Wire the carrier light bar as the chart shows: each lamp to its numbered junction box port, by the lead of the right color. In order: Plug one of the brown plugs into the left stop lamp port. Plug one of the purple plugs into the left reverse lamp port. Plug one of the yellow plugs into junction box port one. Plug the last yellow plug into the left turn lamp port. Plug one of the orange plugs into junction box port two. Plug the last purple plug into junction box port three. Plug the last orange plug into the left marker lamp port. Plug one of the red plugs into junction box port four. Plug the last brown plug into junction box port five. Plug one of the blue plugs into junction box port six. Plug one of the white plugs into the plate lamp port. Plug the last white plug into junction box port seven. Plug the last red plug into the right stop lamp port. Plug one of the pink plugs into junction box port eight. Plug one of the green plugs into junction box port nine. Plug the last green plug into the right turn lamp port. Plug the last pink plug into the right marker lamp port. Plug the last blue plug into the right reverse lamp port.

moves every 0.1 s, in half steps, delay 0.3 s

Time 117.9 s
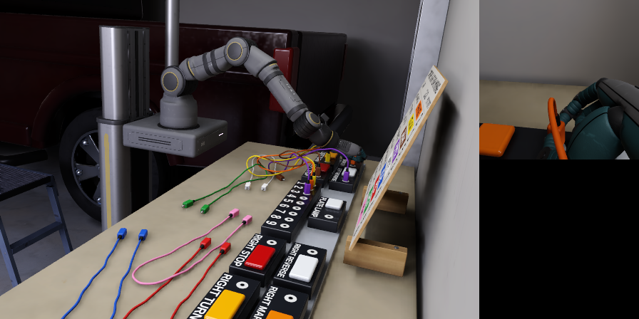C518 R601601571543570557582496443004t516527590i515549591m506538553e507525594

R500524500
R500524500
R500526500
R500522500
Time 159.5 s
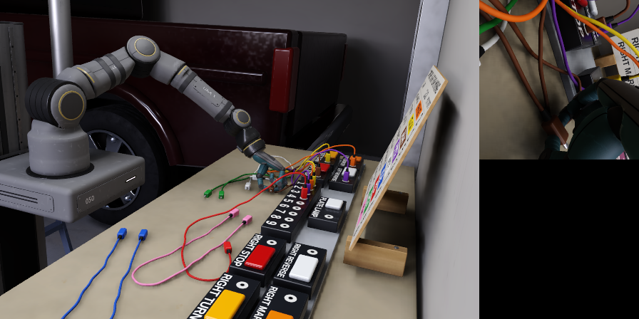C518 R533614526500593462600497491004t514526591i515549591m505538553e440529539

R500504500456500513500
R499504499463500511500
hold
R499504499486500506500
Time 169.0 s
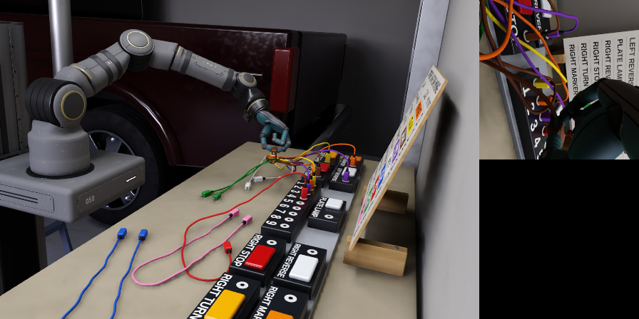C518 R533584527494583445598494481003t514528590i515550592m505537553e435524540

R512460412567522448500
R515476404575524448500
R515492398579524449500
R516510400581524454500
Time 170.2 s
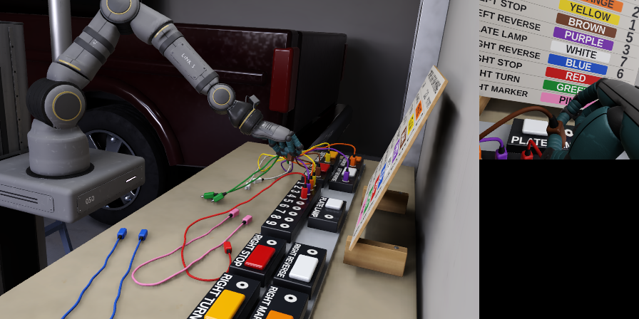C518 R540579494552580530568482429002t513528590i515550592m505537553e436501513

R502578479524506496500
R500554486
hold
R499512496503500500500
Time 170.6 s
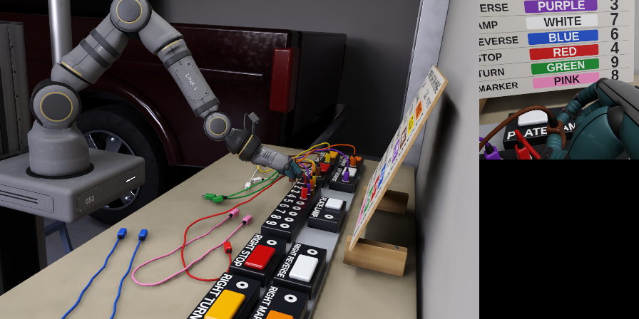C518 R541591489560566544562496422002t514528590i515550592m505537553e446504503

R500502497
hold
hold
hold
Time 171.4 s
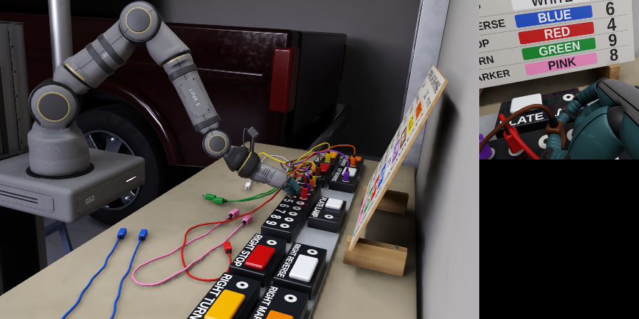C518 R542597487561563547561500421003t514528591i515550592m505537553e450508501

R518512504
R510508501
R504508499
R503510497
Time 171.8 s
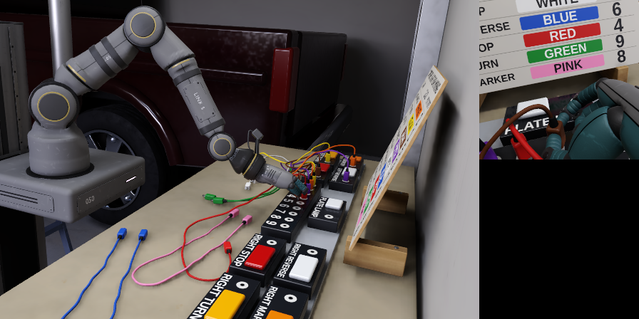C518 R546598488564560548561498421003t514528591i515550593m505537553e453511501

R501512496
R501512496
R501512496
R501512499
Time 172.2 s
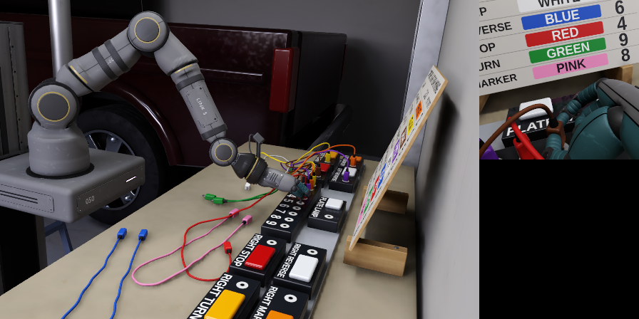C518 R547600489566559548561496421003t514528591i515550593m505537553e454514502

R501514499
R500516500
R500516500
R500518500
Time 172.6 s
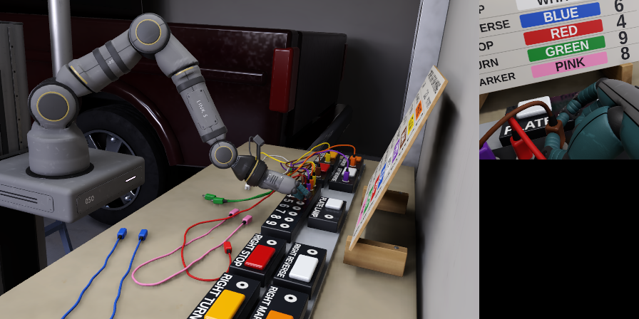C518 R547601488566558548561496421003t515528591i515550592m505537553e455514502

R500522500
R500524500
R500526500
R500524500
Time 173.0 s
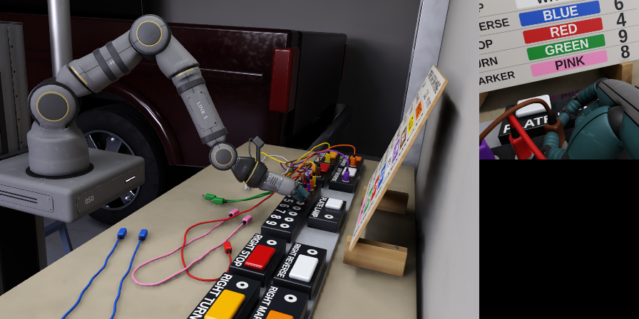C518 R548601488566558548561496421003t517528590i515550592m505537553e456515502

R500524500
R500526500
hold
hold
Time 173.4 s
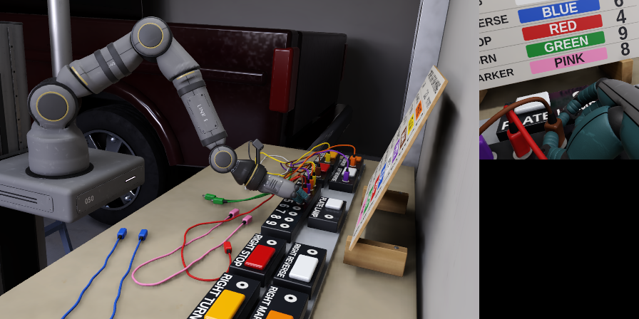C518 R547603488566558548561496421003t517528590i515550592m505537553e456516502

hold
hold
hold
hold
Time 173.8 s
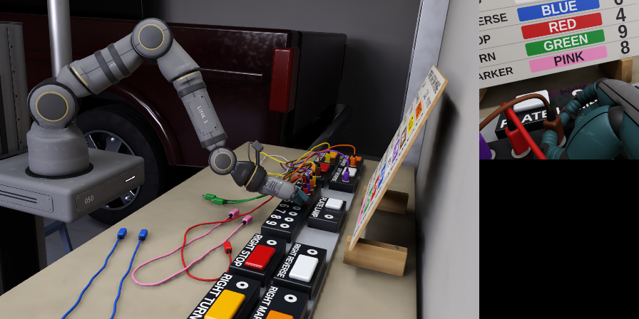C518 R547604488566558548561496421003t519528590i516549592m505537553e457517502

R500508500t500519489
R500500500t498513493i502488492m500500502
R500498500t496502499i500499498m500500505
R500496500t495495501i499506500m500498507
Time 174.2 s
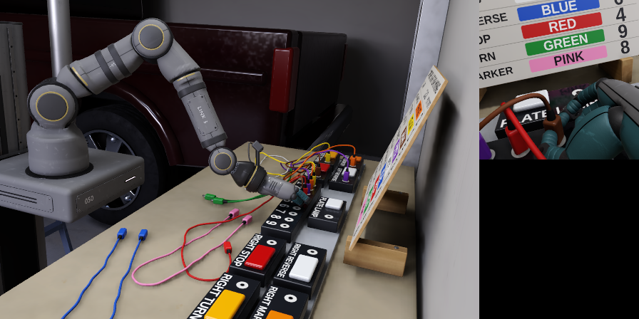C518 R547604488566558548561495421003t519528590i516549592m505537553e457517502

Rt495494502i498507500m500498507
R499494496t496494501i498508500m500500505
R489488489t498497499i499504500m500501503e493490501
R473480479t500500499i500501500
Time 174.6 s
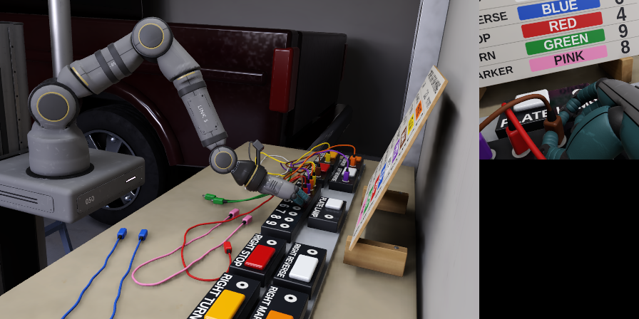C518 R547604488566559548561496421004t517527590i516551591m505537557e456516502

R451466462i500499500
R432452449
R424432443
R427416443
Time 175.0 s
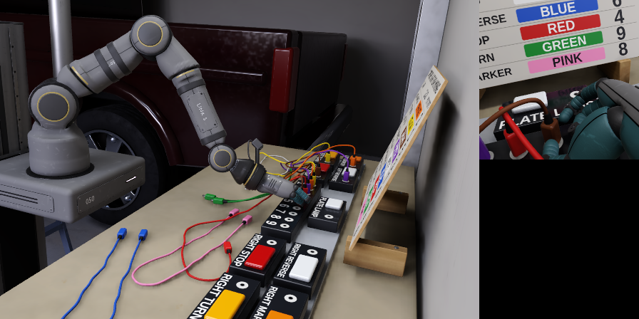C518 R546602487566559548561496421012t514522591i514558591m505536562e455515501

R439398453
R453388464
R470392479
R483408486
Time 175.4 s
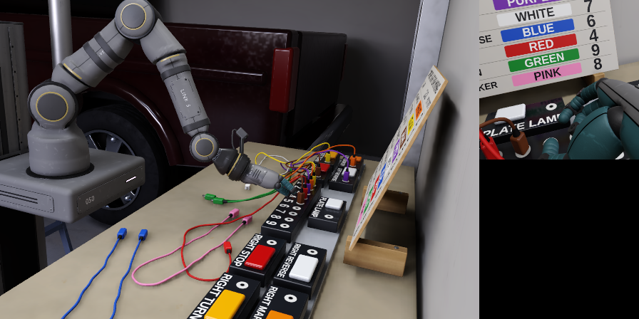C518 R536593479566559547561496421011t514523591i514557591m505537562e447505497

R493438493
hold
hold
hold
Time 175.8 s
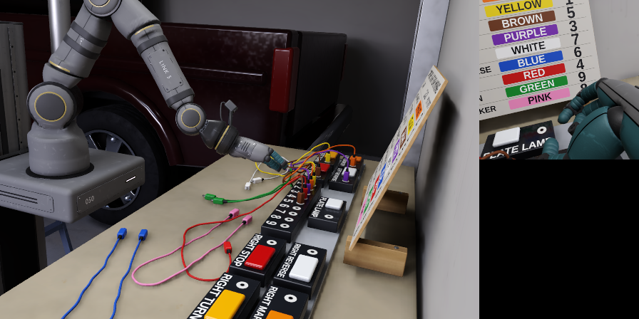C518 R529577475566558548561496421011t514523591i514557591m505537562e433495492

hold
hold
hold
hold
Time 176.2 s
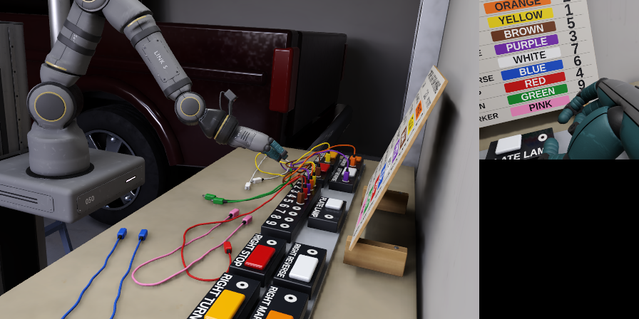C518 R529573475566559548561496421011t514523591i514557591m505537562e430493491

R501500499
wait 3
B500496500
B501483500
B501467500
B502455500
B502451500
B502456500
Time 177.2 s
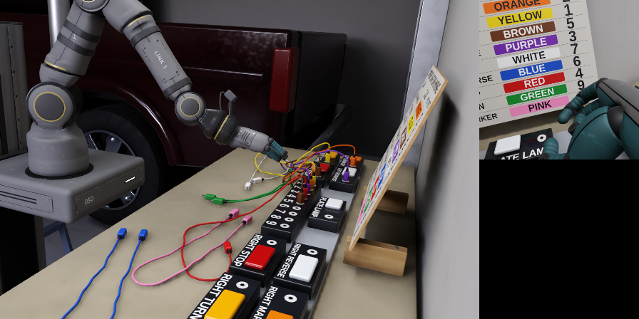C518 R529573473565559547561496421011t514523591i514557591m505537562e429493489

B501469500
hold
hold
hold
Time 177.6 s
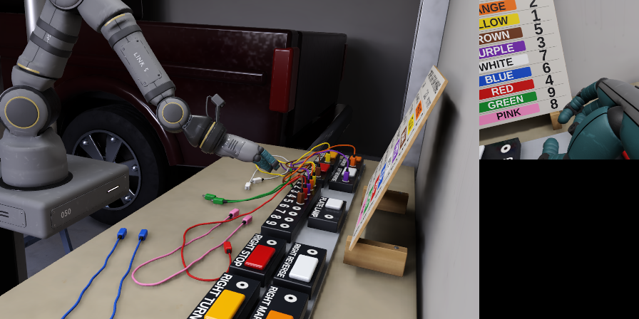C518 R522573454566558548561497421011t514523591i514557591m505537562e423493471

hold
hold
hold
hold
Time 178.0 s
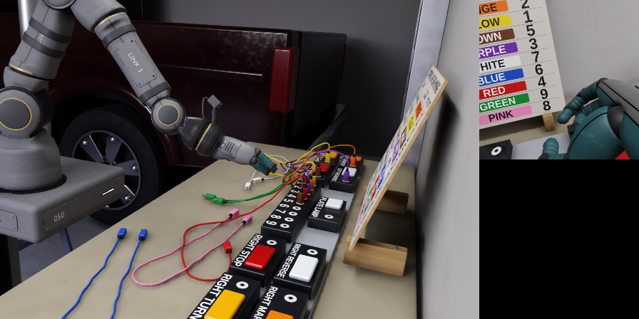C518 R522573452565559548561496421011t514523591i514557591m505537562e422493468

R496500499496492496500
R492500497490482493500
R489500497483472489500
R486500497480464486500
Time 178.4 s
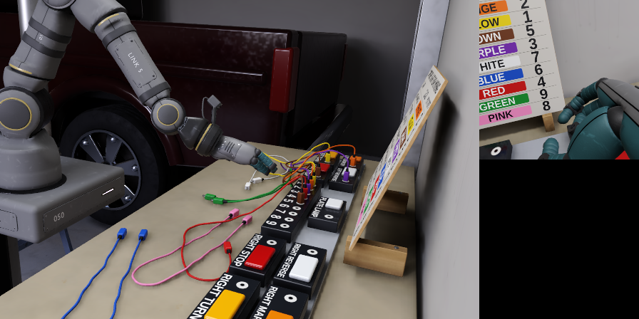C518 R522573452566559548561496421011t514523591i514557591m505537562e422493468

R482500499476458484500
R476502498473452484500
R470502498469444483500
R463504497465438481500
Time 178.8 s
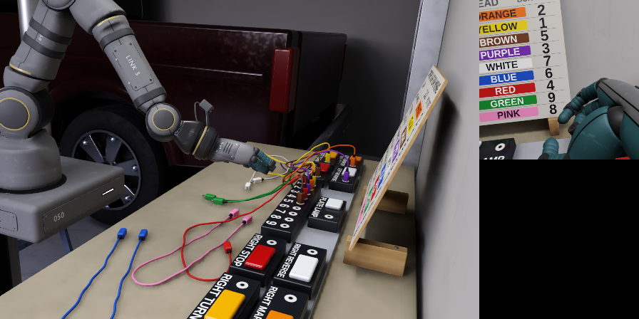C518 R520573452562559552571486431011t514523591i514557591m505537562e423493467

R456504496459428476500
R448504496458422472500
R441506497455418469500
R435506497455416466500
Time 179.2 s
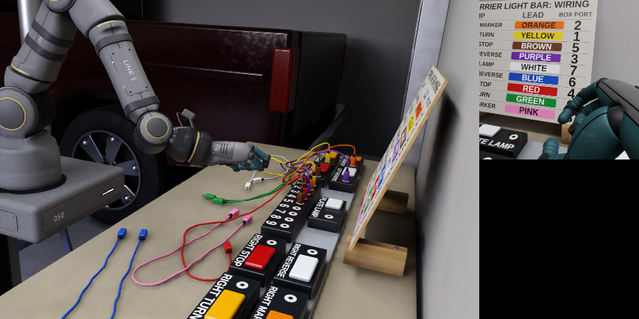C518 R515573452551564557585469458011t514523591i514557591m505537562e425495463

R432508497455414463500
R429510497456414459500e535530476
R426512497459414456500
R425512498461414455500
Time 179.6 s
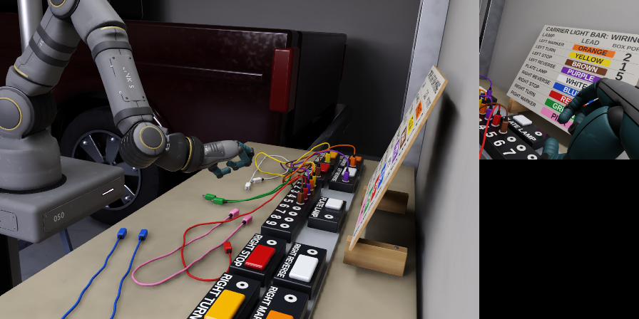C518 R506574452537571560586450507011t514523591i514557591m505537562e430498459

R425514498463416452500
R425514498465416448500
R424518497469416446500
R424518497471416445500
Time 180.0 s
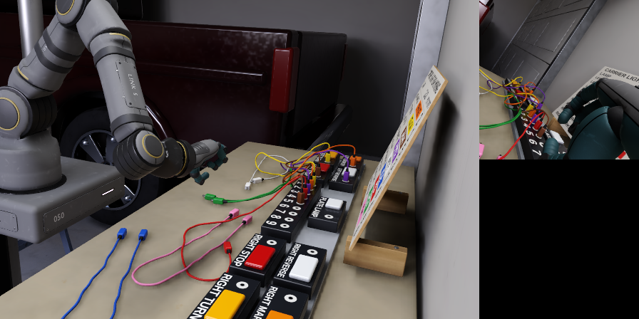C518 R494576452527578557559440554011t514523591i514557591m505537562e435502455

R424522497473416445500
R424522500475416443500
R425526501479414442500
R426528500482414439500
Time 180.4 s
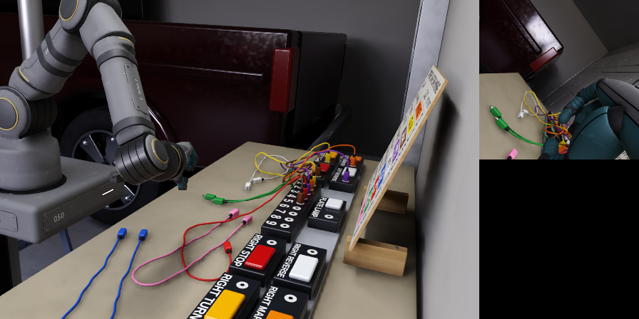C518 R482579452525581554512442581011t514523591i514557591m505537562e437505453

R428530498485414439500
R431534498488414439500
R434536498492416441500
R438540500495418443500
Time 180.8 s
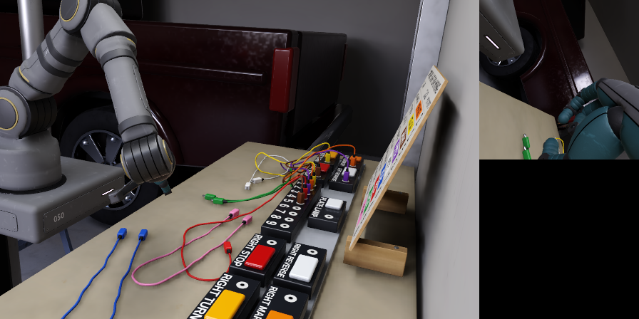C518 R470584452526579555458457580011t514523591i514557591m505537562e437505453

R445540498497424446500
R452538500497430452500
R460536500499438459500
R467536498499446465500
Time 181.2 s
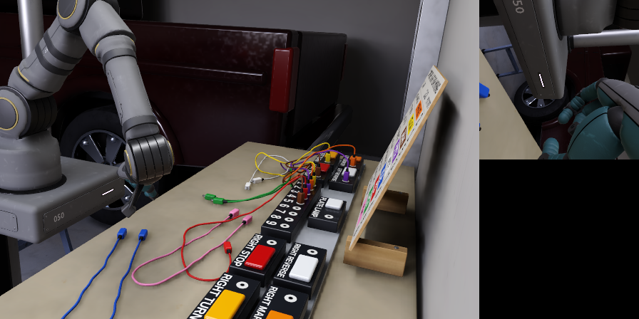C518 R459589452524574562418481554011t514523591i514557591m505537562e436503454

R473536498499452467500
R476540498499458470500
R476548498497466475500
R479554498497474480500e516510504
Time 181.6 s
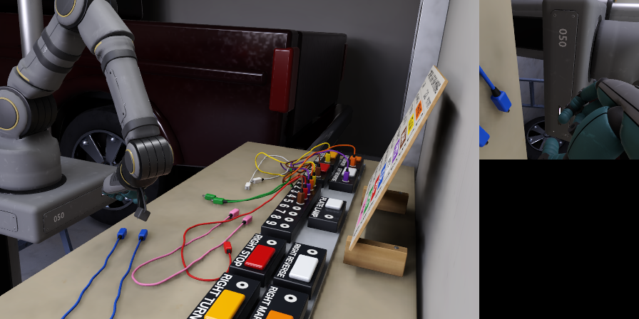C518 R453595452518570569403502524011t514523591i514557591m505537562e434502455

R484544499499484487500
hold
hold
hold
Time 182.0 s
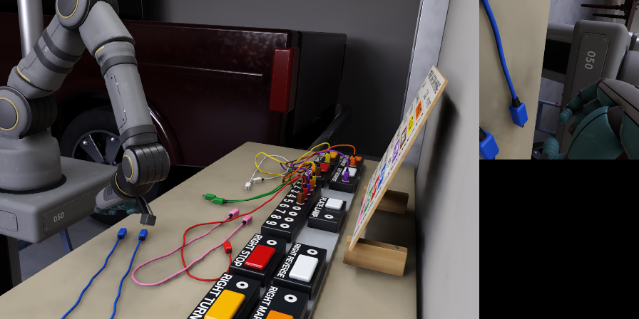C518 R449602452515568571401515506011t514523591i514557591m505537562e435502455

hold
hold
R499522499497498500500
R499542499
R499554499
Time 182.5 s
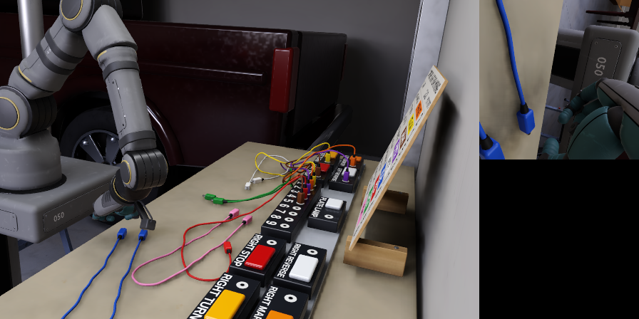C518 R448604452515568572402517504011t514523591i514557591m505537562e436503455

R500552500
R499536499
hold
hold
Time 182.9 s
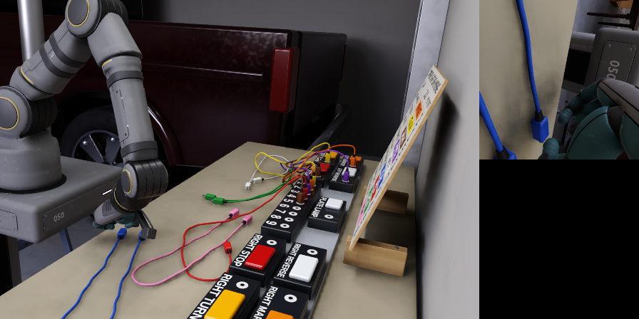C518 R448610452514569571402517503011t514523591i514557591m505537562e439506455

R500502500
hold
hold
Ri500500501
Rt500504500i500496501
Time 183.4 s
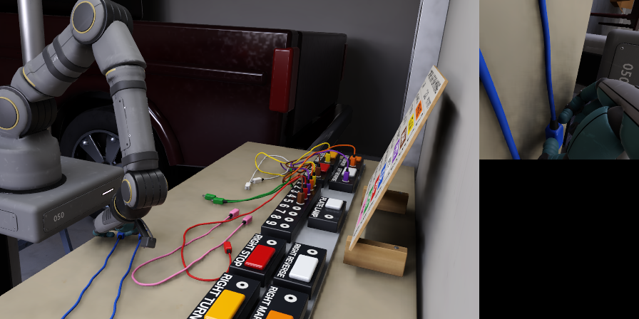C518 R448614452514569571402517503011t514523591i514556591m505537562e442509454

hold
Rt500504500i500495500
Ri501495500
Rt500502500i501495500
Ri500497500
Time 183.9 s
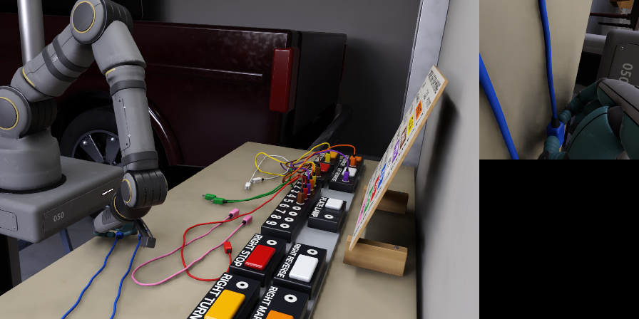C518 R448614452514569571402517503007t514525591i515554592m505537562e442509454

Rt501504497i501494497m500500499
Rt502511493i503488492m500500497
Rt502516490i504483489
Rm500500497
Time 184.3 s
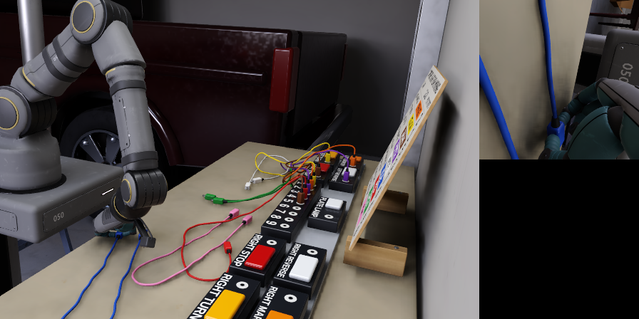C518 R448614452514569571402517503004t514527591i515551592m505537562e442509454

Rt502517491i501483489m500500497
Rt503515492i503484490
Rt503516491m500500497
Rt503517490i504483488
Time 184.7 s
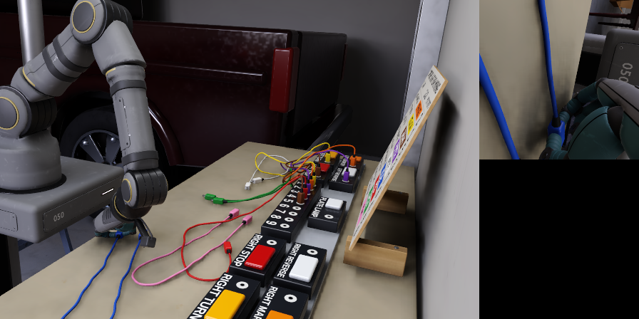C518 R448614452514569571401517503003t514528590i515550591m505537559e442509454

Ri504483489m500500498
Rm500500498
hold
R501490499500502500500
R503470500500506500500t502517490m500501499
R513440501500514500500t502515492i504484490m500501499
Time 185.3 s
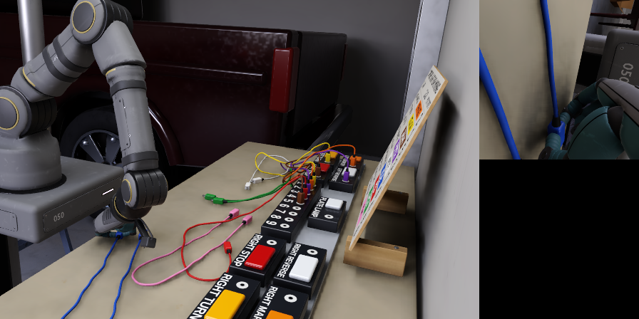C518 R448614452514569571402517503003t515528590i515550592m505537555e442509454

R523408503500524500500t501511495i502488493m500501498
R540390506501532501500t501508496i502490495
R558386507503540500500t501510495i502489493
R578394507503542500500t501512494i503487492
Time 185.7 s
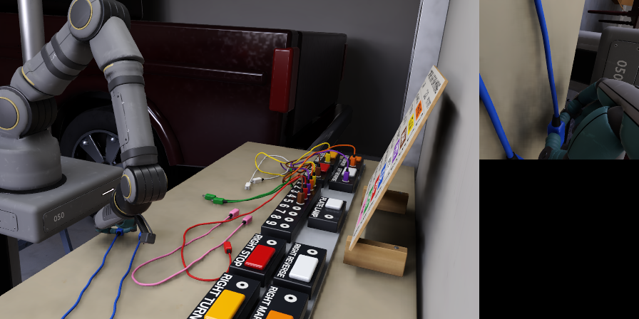C518 R449610452516569570402517505003t515528590i515550592m505537553e440506454

R595406508503544500500t501514493i503486491
R609420508503540500500t502515491i504484489m500500501
R620434505503534500500t502517490i504483488
R626446502501524499500
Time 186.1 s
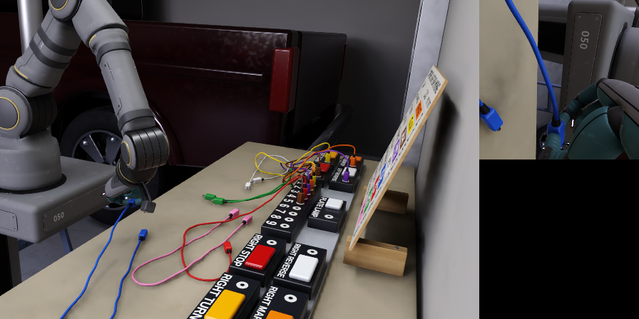C518 R457594453529569566404517524003t515528590i515550592m505538552e430498457

R632458499501516499500t502518490i504482488
R634468496
R637478494
R632486491
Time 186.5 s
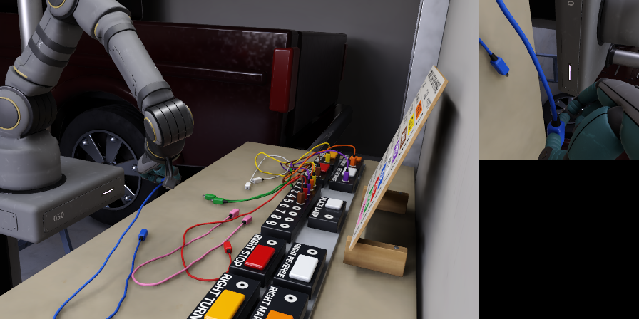C518 R475582454541569560411517542003t515528590i515550592m505538553e431499457

R626492488
R599496489
R562498492
hold
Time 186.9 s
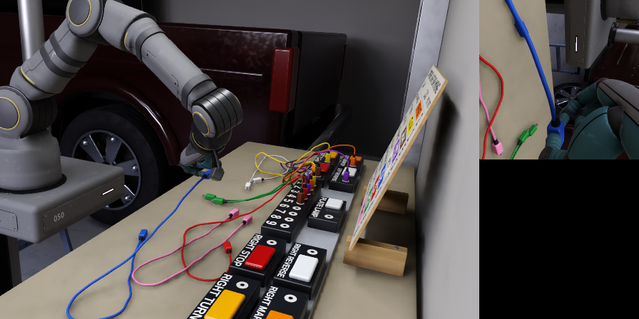C518 R496578453543569558412517545003t515528590i515549592m505538553e441507455

Rt502516492i504483489
Rt502512495i503487492m500500499
Rt501507497i502491495
hold
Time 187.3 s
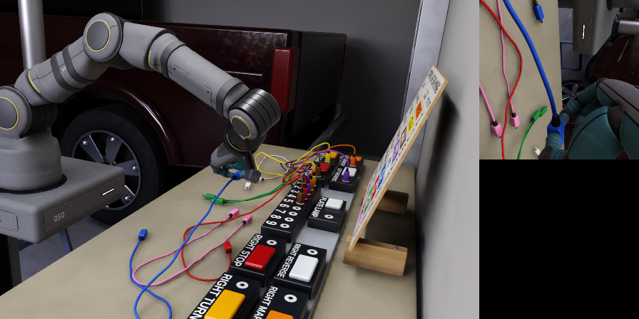C518 R508578451543569558412517545003t515528590i515549592m505538553e447516452

Rt501508497
B500504500
B500514500
B500527500
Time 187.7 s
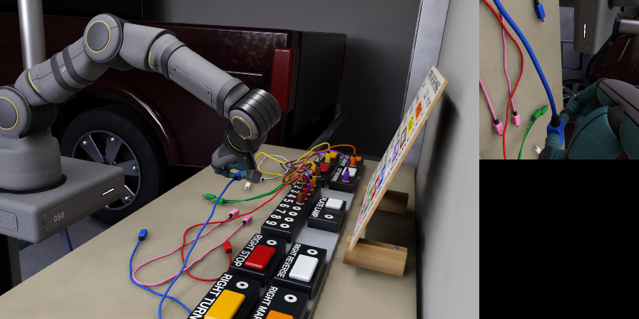C518 R509578451543569558412517545003t515528590i516549592m505538552e448516452

B500540500
B501551500
B501560499
B500565499
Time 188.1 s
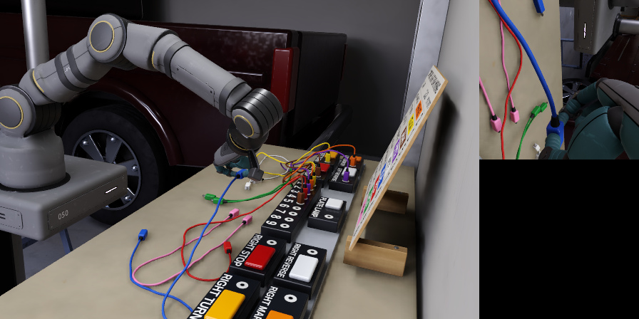C518 R510577455544568558412517545003t515528590i516549592m505538552e449516457

B500566500
B500564500
B501559500
B501550499
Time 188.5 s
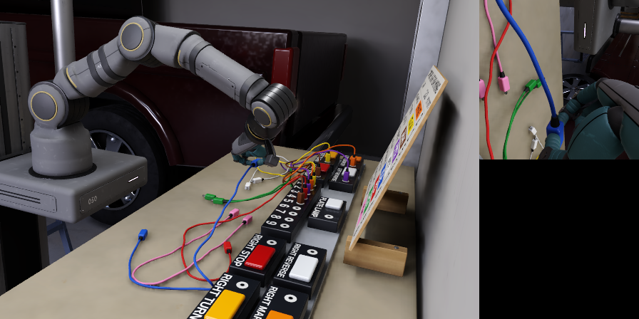C518 R519578477544569558412517545003t515528590i516549592m505538552e458516479

B500539500
B500526500
B500512500
hold
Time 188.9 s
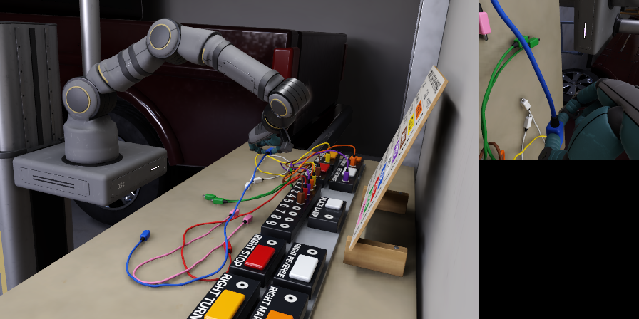C518 R528578501544569558412517545003t515527591i516549592m505538552e467516501

hold
hold
hold
hold
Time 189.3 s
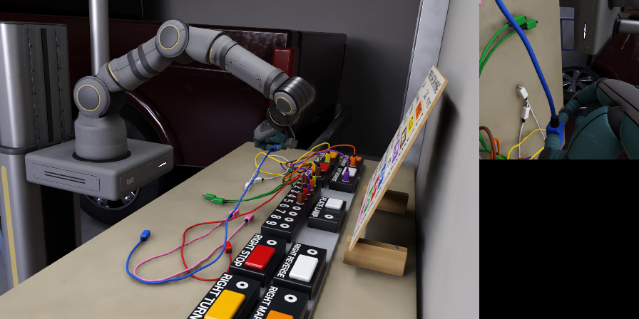C518 R530578506544569558412517545003t515527591i516549592m505538552e469516508

hold
hold
R500498497499506504500
R500498494499514510500
R503498492497524517500
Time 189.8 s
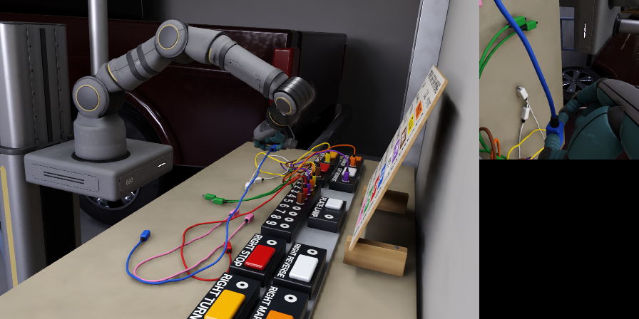C518 R530578506544569558412517545004t515527591i516549592m505538552e469516508

R503498489497532523500
R504498487496538527500
R506498486497544531500
R506498483497552537500
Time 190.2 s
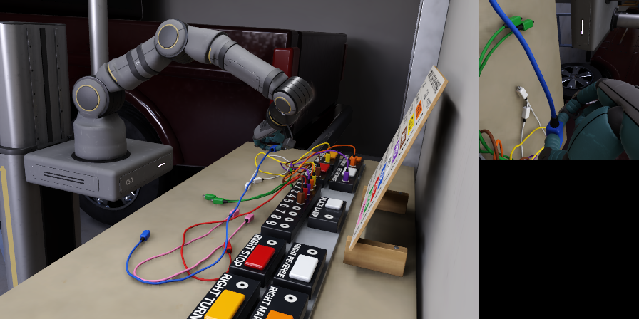C518 R530578506544571555415514550004t515527591i516549592m505538552e469516508

R509498480498558541500
R510500473500568548500
R513500468501574552500
R514502463504580558500
